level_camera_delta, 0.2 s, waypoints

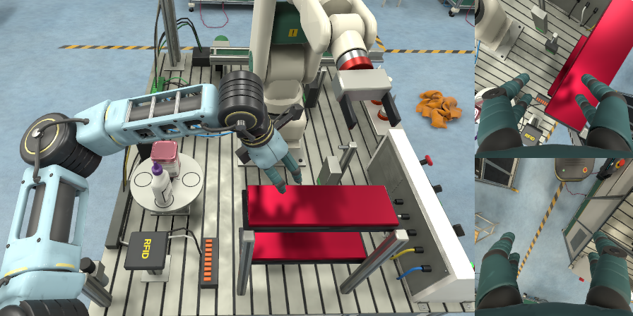R 377 524 -132, 0 100 0, -50 0 87, 112, tips 19 -66 131, 19 66 131, -19 66 131, -19 -66 131. L 92 493 376, 35 92 17, 53 -4 -85, 77, tips 19 49 132, 19 -44 133, -19 -44 133, -19 44 133. Camera 922, 2 78 63, 100 -3 0

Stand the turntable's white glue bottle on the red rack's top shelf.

R500500500500500500500 L463504556510496480514t500505499i500492498m500492498r500508498
